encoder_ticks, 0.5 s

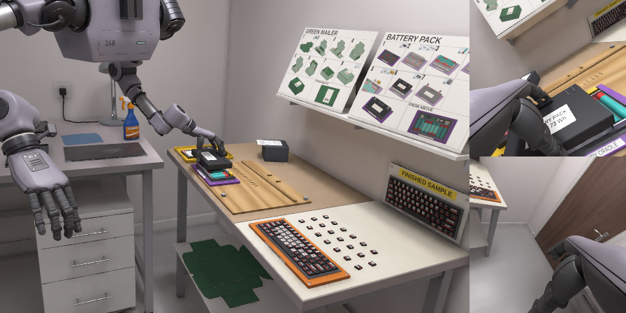R joints -31 73 116 36 -39 43, 419 -479 215, 0 0 -100, 100 0 0, 96, tips 15 -12 123, 26 105 124, 5 106 125, -16 106 122, -40 102 103. L joints -56 3 113 -61 -44 106, 144 367 76, 19 12 -97, -48 -86 -20, 94, tips 15 6 125, 26 -103 125, 5 -102 125, -16 -102 122, -38 -95 107. Torso joints 636. Base. Camera 1080 -854 593, -53 79 -32, 82 57 6
1698,2879,3369,2452,1610,2532,96,15,-12,123,26,105,124,5,106,125,-16,106,122,-40,102,103,1408,2078,3334,1354,1546,3258,94,15,6,125,26,-103,125,5,-102,125,-16,-102,122,-38,-95,107,636,0,0,2048

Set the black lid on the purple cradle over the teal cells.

1699,2877,3370,2452,1608,2531,96,15,-12,123,26,105,124,5,106,125,-16,106,122,-40,102,103,1457,2032,3315,1314,1575,3252,80,16,-12,128,25,-91,128,5,-95,126,-16,-100,122,-38,-95,107,636,0,0,2048
